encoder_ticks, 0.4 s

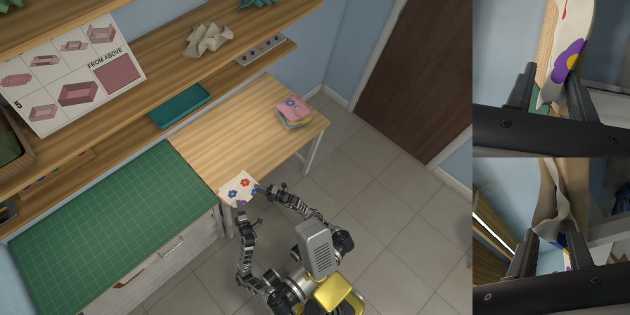R joints 42 12 -18 122 -158 70 105, 547 -78 790, 89 44 -9, -10 0 -99, 31. L joints 41 8 -21 123 -164 72 -74, 539 57 788, 90 -43 -9, -11 0 -99, 35. Torso joints 13. Base. Camera 69 414 2303, 40 -30 -86, -64 -77 -3
2522,2179,1841,3438,247,2847,3242,31,2519,2137,1810,3447,186,2868,1207,35,13,0,0,2048

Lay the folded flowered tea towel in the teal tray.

2510,2179,1839,3445,243,2843,3241,17,2510,2139,1809,3449,184,2861,1207,17,13,0,0,2048
